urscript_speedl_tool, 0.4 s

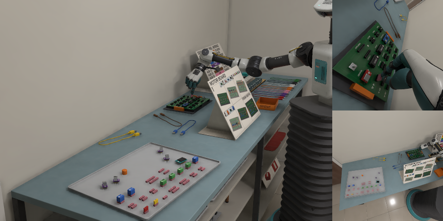R 155 661 2351, -26 96 6, -45 -7 -89, 0, tips 15 42 124, 22 49 125, 6 45 64, -10 42 56, -22 42 51. Base. Camera 722, 0 31 95, 100 0 0

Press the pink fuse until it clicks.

speedl(in_tool([-0.013, 0.004, -0.050, 0.00, 0.00, 0.00]), a=5)
rq_move(255)
set_thumb([0.001, -0.001, -0.001])
set_index([0.000, 0.003, 0.003])
set_middle([0.000, 0.000, -0.003])
set_ring([0.000, 0.000, 0.000])
set_little([0.000, 0.000, 0.000])
set_base([0.000, 0.000, 0.000])
